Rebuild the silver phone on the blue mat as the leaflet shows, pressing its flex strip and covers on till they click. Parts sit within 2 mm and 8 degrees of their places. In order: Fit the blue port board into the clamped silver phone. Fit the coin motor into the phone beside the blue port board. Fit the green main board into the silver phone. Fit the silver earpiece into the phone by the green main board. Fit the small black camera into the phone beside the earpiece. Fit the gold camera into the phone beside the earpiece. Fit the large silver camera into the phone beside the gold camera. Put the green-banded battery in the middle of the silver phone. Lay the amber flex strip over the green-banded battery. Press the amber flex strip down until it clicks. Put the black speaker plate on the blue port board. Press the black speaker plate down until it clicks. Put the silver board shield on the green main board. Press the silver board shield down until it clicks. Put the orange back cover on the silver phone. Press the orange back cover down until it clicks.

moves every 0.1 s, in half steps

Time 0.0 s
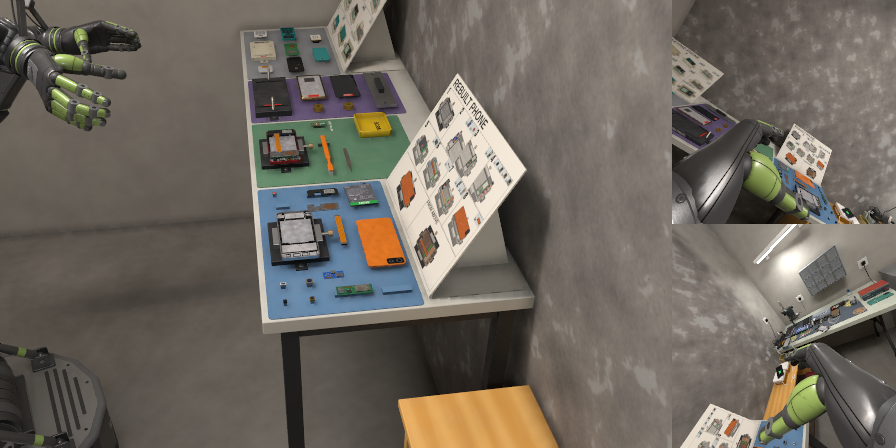C534 R409610511596529504504501400096t515488623i521606624m504606625r487607622l472604602e347560474 L371638633564514425424525440096t515512623i521394624m504394625r487393622l472396602e270694646

R498498499 L498498499
B503499498
B510495494
B519489488
B528484482
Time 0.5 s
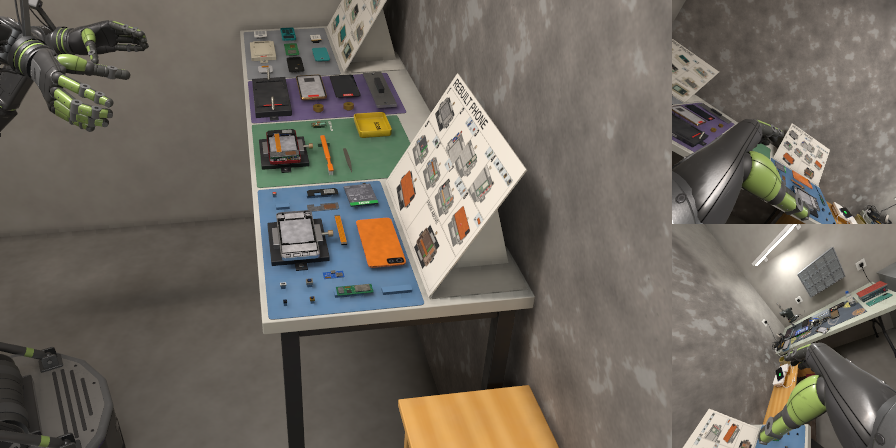C534 R413609507596529501501501400096t515488623i521606624m504606625r487607622l472604602e350560473 L378638630563514423423526442096t515512623i521394624m504394625r487393622l472396602e276694646

B537479476
B544475472
R506502499 B549471469
B553469466
B556468464
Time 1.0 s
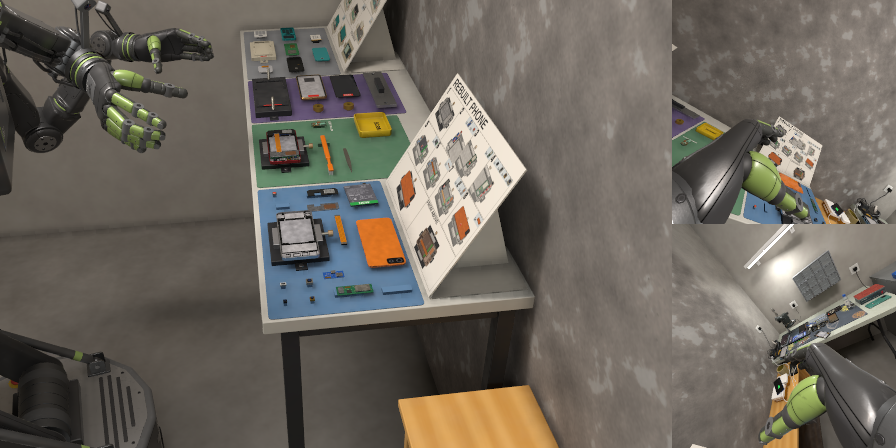C534 R438610489595529490489501401096t515488623i521606624m504606625r487607622l472604602e369560463 L418638616553514416416525451096t515512623i521394624m504394625r487393622l472396602e315694644

B556467463
B555467464
B553469466
B550471468
B545474471
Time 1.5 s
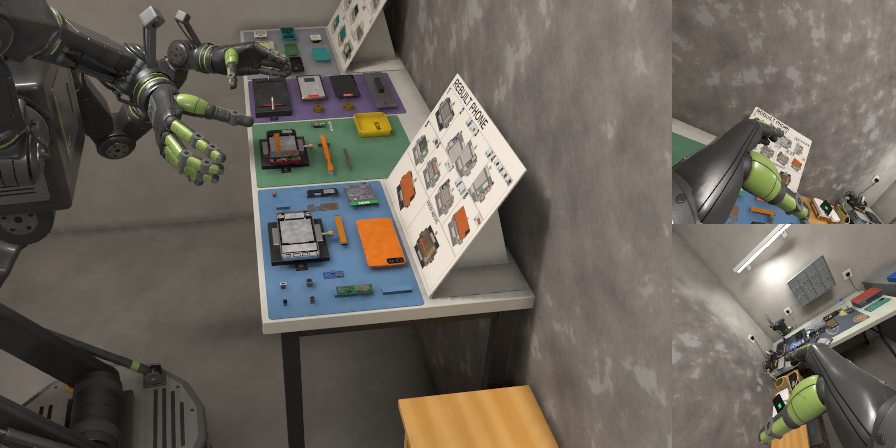C534 R463610466593530478476501403096t515488623i521606624m504606625r487607622l472604602e391560449 L460639594541515410411525463096t515512623i521394624m504394625r487393622l472396602e362694635

B538478475
B530483480
B521488486
B512494493
hold
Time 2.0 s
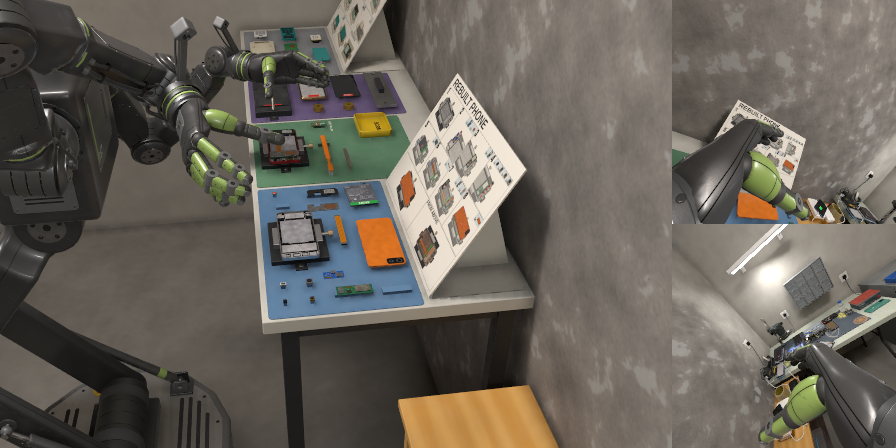C534 R473610455592530473471502404096t515488623i521606624m504606625r487607622l472604602e401560441 L476639583536515408409525468096t515512623i521394624m504394625r487393622l472396602e384694629

hold
hold
hold
hold
hold
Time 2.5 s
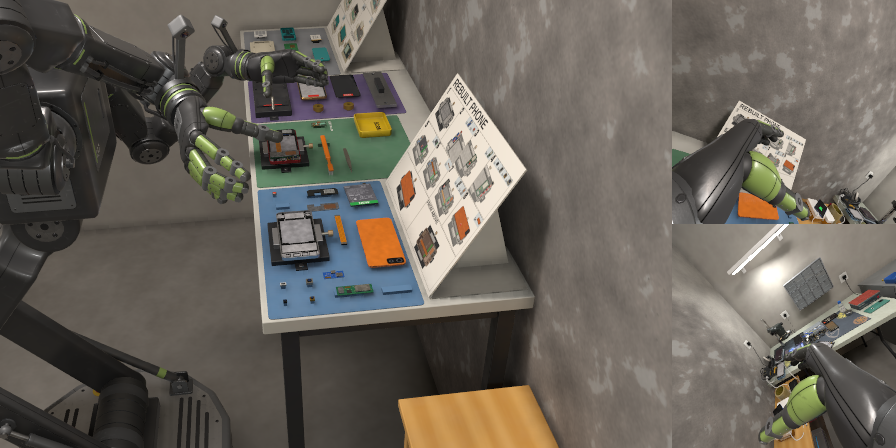C534 R472610455592529473471501404096t515488623i521606624m504606625r487607622l472604602e401560441 L475638583536515408409525468096t515512623i521394624m504394625r487393622l472396602e384694629

hold
hold
hold
Li499500500m500504500
Li498500500m500524497r500516501l500505502
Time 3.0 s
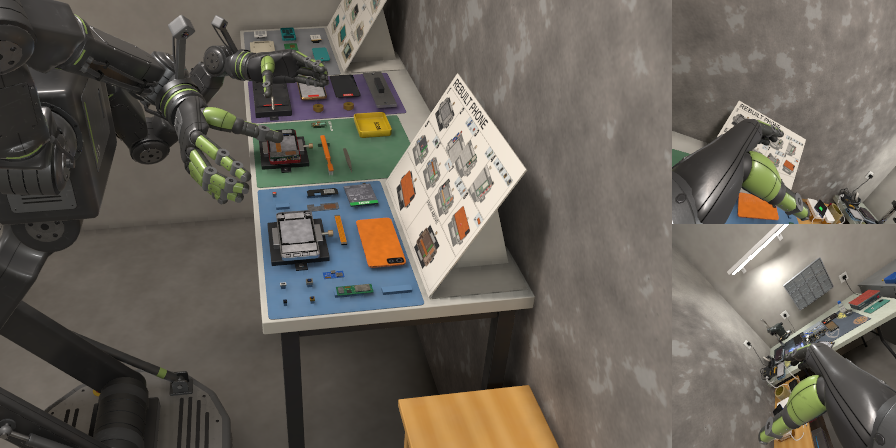C534 R472610455592529473471501404096t515488623i521606624m504606625r487607622l472604602e401560441 L475638583536515408409525468096t515512623i521394624m504396625r487393622l472396602e384694629

Li496500500m501551480r500543492l502529507
Li495500500m502556456r502563465l506558492
Lm502536456r503550448l507560464
Lm501514471r503524456l505535455
Ll501508466
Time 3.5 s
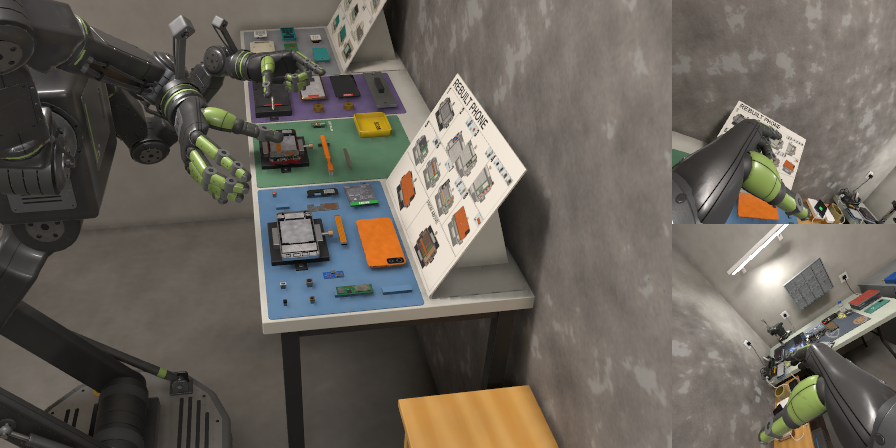C534 R472610455592529473471501404096t515488623i521606624m504606625r487607622l472604602e401560441 L475638583536515408409525468071t515512623i515396624m506456579r490460572l479462569e384694629

Lm500501495l500499488
Lr500500496l501500494
Ri499500500m500496500
Ri497500500m500476497r500484501l500495502 Ll500500497
Ri496500500m501449480r500456492l502471507
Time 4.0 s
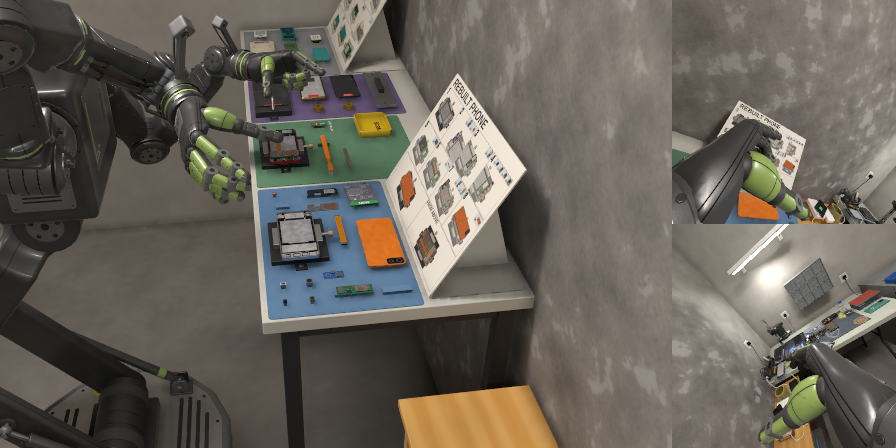C534 R472610455592529473471501404096t515488623i519606624m504592624r487598623l472601604e401560441 L476638583536515408409525468071t515512623i515396624m506456575r490460566l479461560e384694629

Ri495500500m502444456r502437465l506442492
Rm502464456r503450448l507440464
Rm501486471r503476456l505465455
Rr501496478l501491465
Rm500499495l500500488
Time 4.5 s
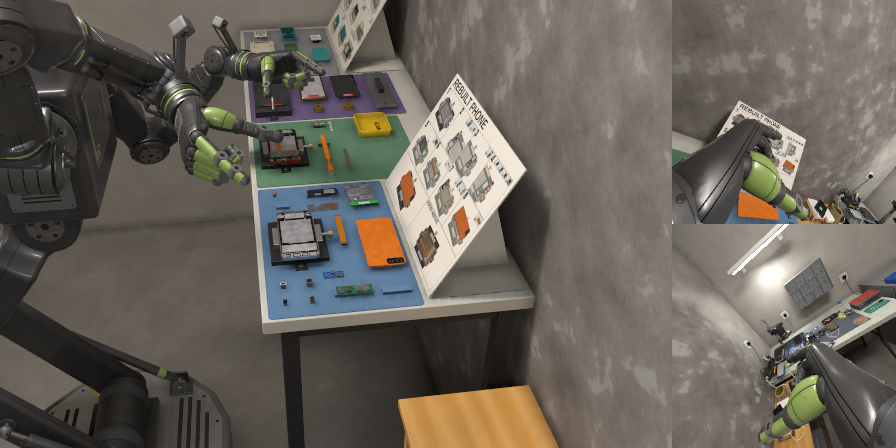C534 R472610455592529473471501404072t515488623i515605624m506544578r490539570l478539563e401560441 L476638583536515408409525468071t515512623i515396624m506456575r490460566l479461560e384694629

Rr500501496l501500495
Rl501500497
Rr500500498l500501497
Rr500500499
R498502499502500501500
R498508496507500504500
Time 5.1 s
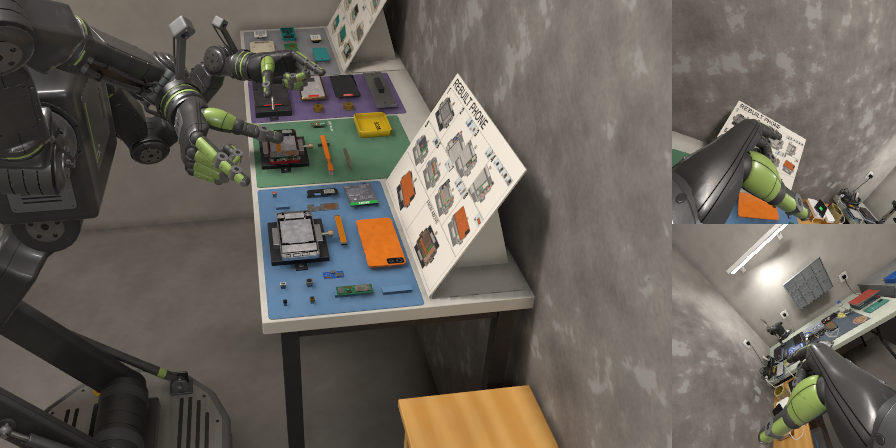C534 R472611455591531473471502404072t515488623i515605624m506544575r490540566l479539560e401560441 L476638583536515408409525468071t515512623i515396624m506456575r490460566l479461560e384694629

R496518495512502508500
R494530494517502511500e493506488
R492540494523502516500e489508483
R487548498530502520500e488514475
R483556503536500522500e487520469
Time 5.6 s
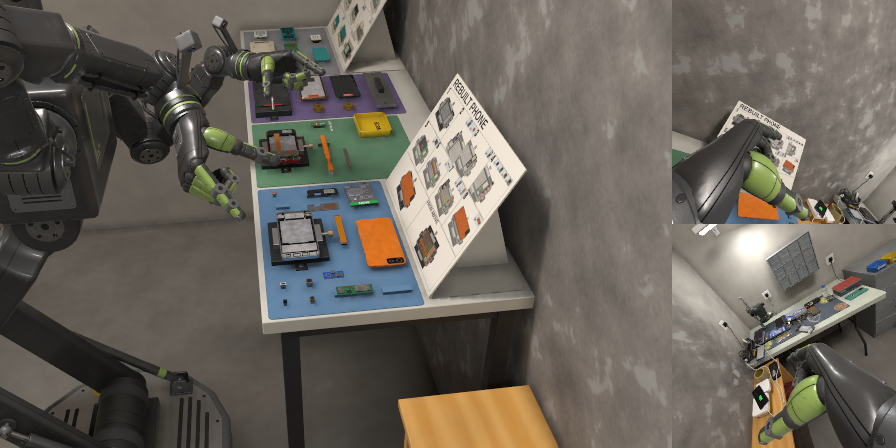C534 R470622455585548480468518407072t515488623i515605624m506544575r490540566l479539560e399563436 L476638583536515408409525468071t515512623i515396624m506456575r490460566l479461560e384694629

R483564511542500523500e486526464
R480568523551498524500e483530460
R477566538560496525500e482536459
R475560553565496524500e482540455
R475552570572496522500e485546454
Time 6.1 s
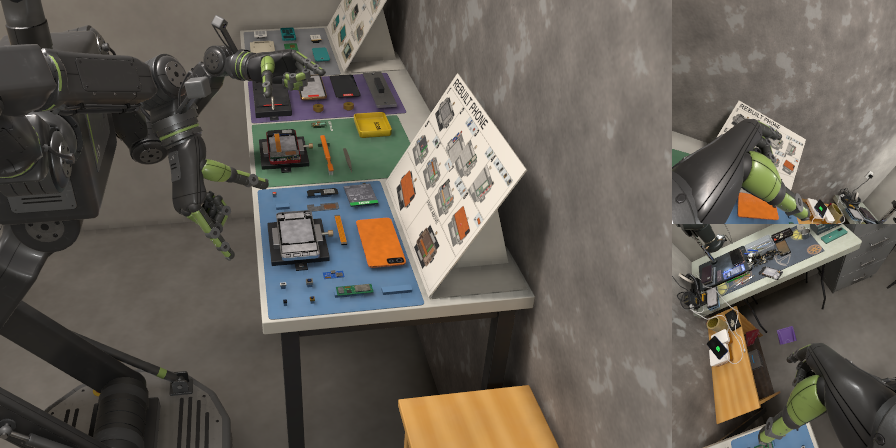C534 R463641466572568515462557427072t515488623i515605624m506544575r490540566l479539560e395572425 L475638583536515408409525468071t515512623i515396624m506456575r490460566l479461560e384694629

R476538587579494522500e485552454
R480516599587494517500e486560452
R486490608592496513500e489566452
R491462611597498509500e493572457
R499434605599500506500e496578459
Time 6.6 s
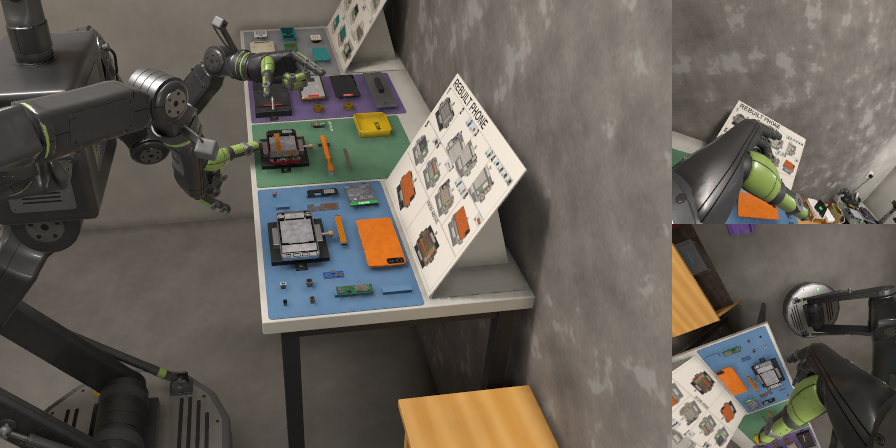C534 R459638497563539567453588493072t515488623i515605624m506544575r490540566l479539560e392588413 L475639583536515408409525468071t515512623i515396624m506456575r490460566l479461560e384694629

R509408590603504504500e501582462
R519388568605510505500e506588466
R532374543605516505500e512592472
R544370513603522508500e517594478
R554378483599526513500e523596484
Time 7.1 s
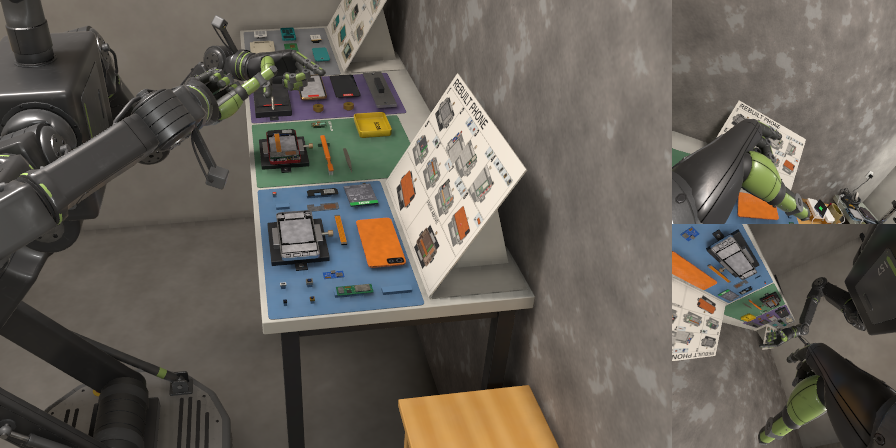C534 R468603508574475562455550574072t515488623i515605624m506544575r490540566l479539560e394610405 L475638583536515408409525468071t515512623i515396624m506456575r490460566l479461560e384694629

R565398459594530522500e529594493
R575426445588532530500e537594498
R581458436581532537500
R582492442571528545500e545582516
R578524456560522554500e547580519
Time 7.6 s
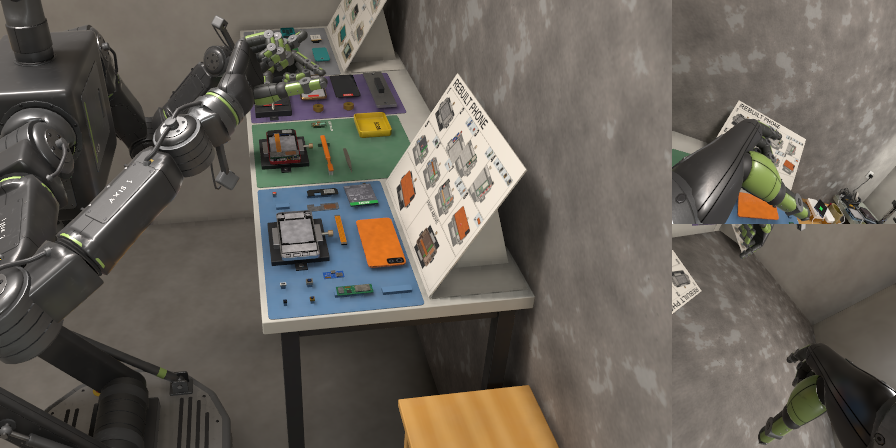C534 R490592491596477515478470593072t515488623i515605624m506544575r490540566l479539560e403633406 L476639583536515408409525468071t515512623i515396624m506456575r490460566l479461560e384694629

R570552474548516561500e550574526
R560580499539510567500e553568533
R548600522533504573500e554562538
R532614538526500577500e553552540
R516620544518498577500e547542538
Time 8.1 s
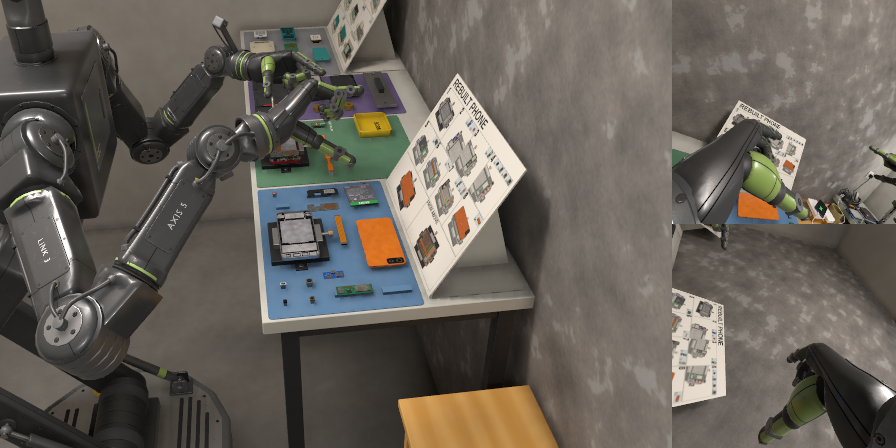C534 R504621495591541511517441579072t515488623i515605624m506544575r490540566l479539560e418651415 L476639583537515408409525468071t515512623i515396624m506456575r490460566l479461560e384694629

R506620542515500575500
R496616538513506574500
R489610531508510570500
R482600527504512565500
R477588523502514559500
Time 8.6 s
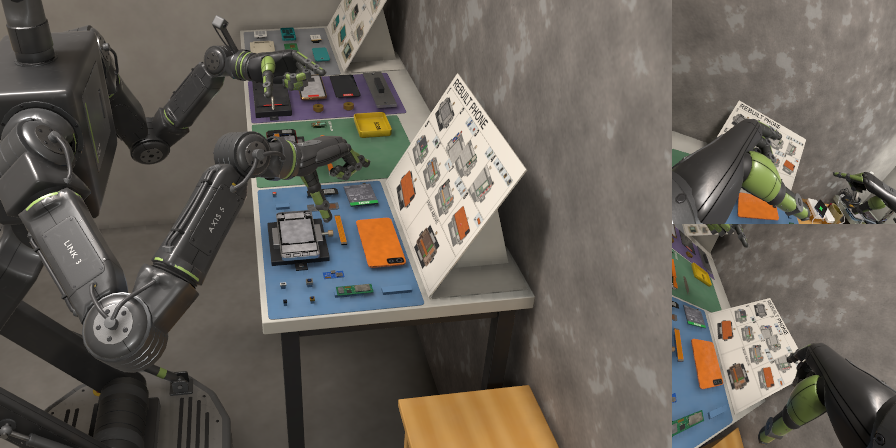C534 R500654504547587512558459571072t515488623i515605624m506544575r490540566l479539560e427658425 L476639583536515408409525468071t515512623i515396624m506456575r490460566l479461560e384694629

R471576522500514550500
R469566518496514545500
R471554514493512539500
R473544511495510533500e518500517
R476536508494510527500
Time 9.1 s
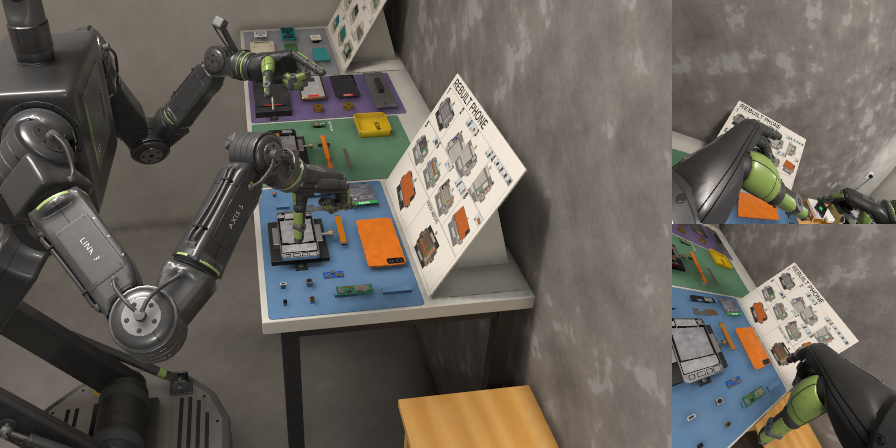C534 R491671508512599504576488564072t515488623i515605624m506544575r490540566l479539560e433660431 L476639583536515408409525468071t515512623i515396624m506456575r490460566l479461560e384694629

R477526506494508523500
R482520505496506517500
R488512504495506511500
R492506502
R496500499499500502500
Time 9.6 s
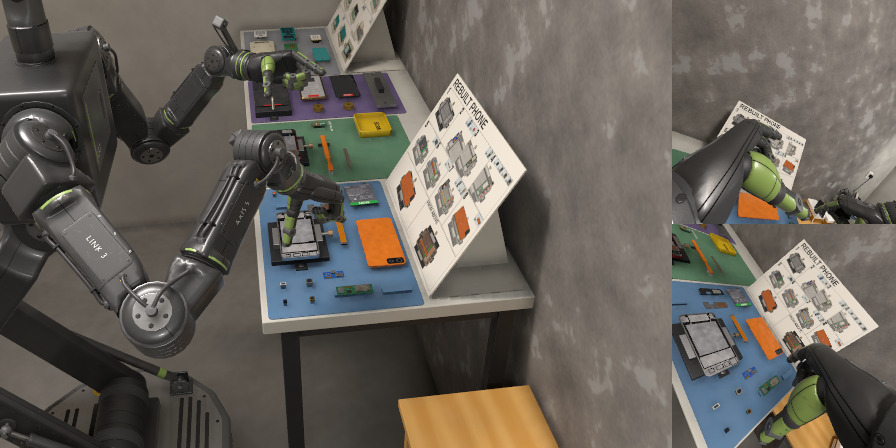C534 R487675509500600500580500560072t515488623i515605624m506544575r490540566l479539560e436661434 L476639583536515408409525468071t515512623i515396624m506456575r490460566l479461560e384694629

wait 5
R497496501
hold
hold
R497498501
hold
hold
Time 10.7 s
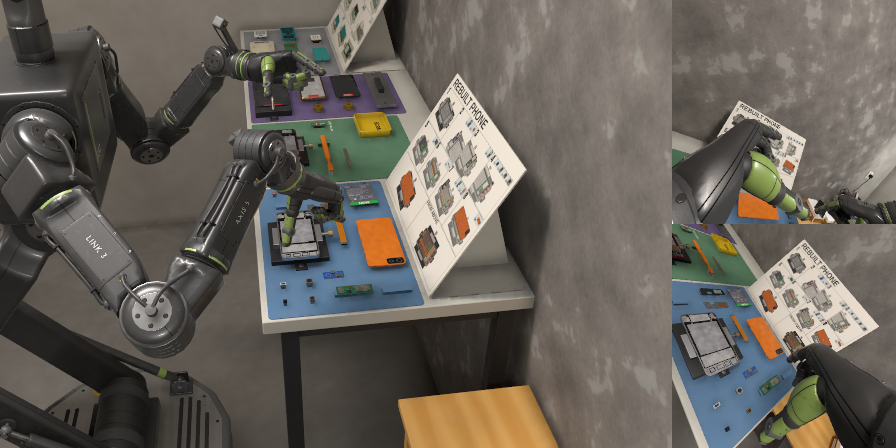C534 R487675509500600500580500560072t515488623i515605624m506544575r490540566l479539560e436661434 L476639583536515408409525468071t515512623i515396624m506456575r490460566l479461560e384694629

R497498501t500504501i500492501 L499502502504502501500t500496501i500504501
Rt500512501i500483498 L498506503512504501500t500488501i500512501
R497498501t500511501i500484497 L499512504521506502500t500489501i500512500
Rt500512499i500485488 L500518507527508503500t500488499i500508499
R497498501t500510494i501487485 L500520507529508503500t500490494i500508489
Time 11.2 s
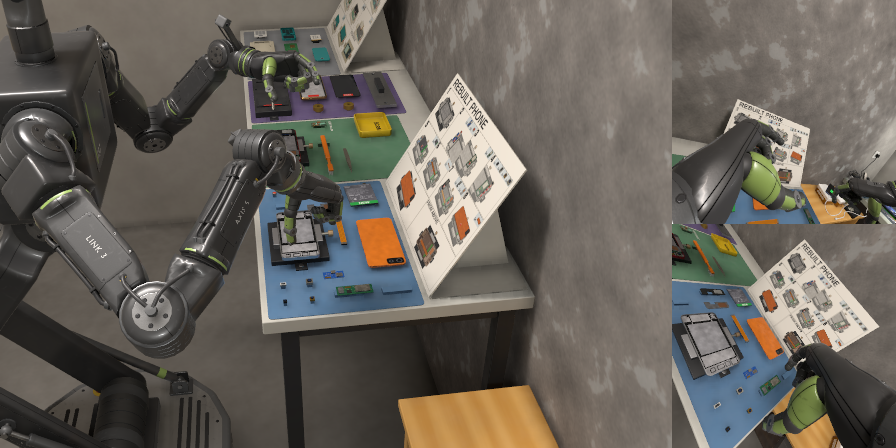C534 R487675509500600500580500560047t515502624i515583617m506544575r490540566l479539560e436661434 L476643585531531410407528477050t515498624i515410625m506456575r490460566l479461560e385690635

Rt500512487i501489487 L498522506531510504500t500488487i501512482
Rt500512484i500497494 L499522504534510503500t501488484i501511484
Rt500511487i500498498 L501522506534510503500t501489487i501508491
Rt500503500i501495499m500500499r500500499 L500524507534510503500t500494493i500503498
Rt500512502i502485495m500500497r500500497l500500498 L498524506534510503500i500503499
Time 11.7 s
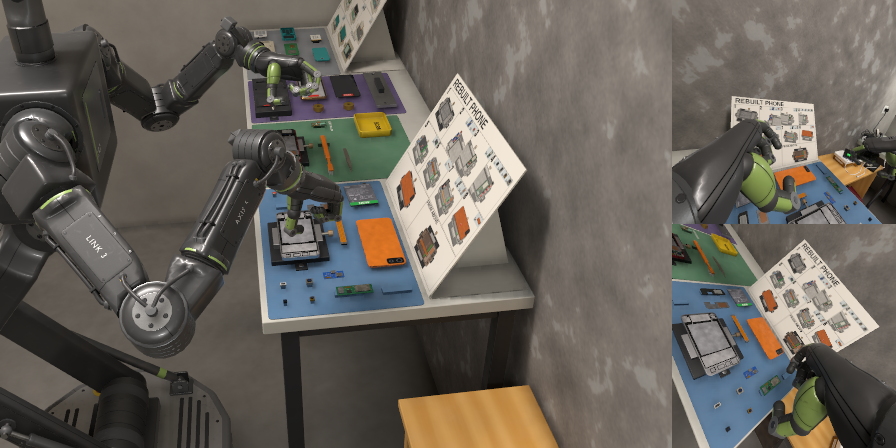C534 R487675509500600500580500560027t516517610i517573607m506544574r490540566l479539560e436661434 L476651587521559422404529496027t516482607i516425608m506456575r490460566l479461560e388681645

Rt500502499i500499500m500499500r499500500l501500500 L499522504534510503500t500498499
Rt501511493i501493498m500500499r500500499l500500499 L501522506534510503500t500496499i500504499m500500498r500499498l500500499
Rt501497496i499508503m500500502r500500501l500500501 L499524504534508503500t500499500i500501500m500500499r500500499
Rm500500501r500500501 L501524503534508503500i500499500l501500500
L501524503534510503500m500500501r500500501l500500501
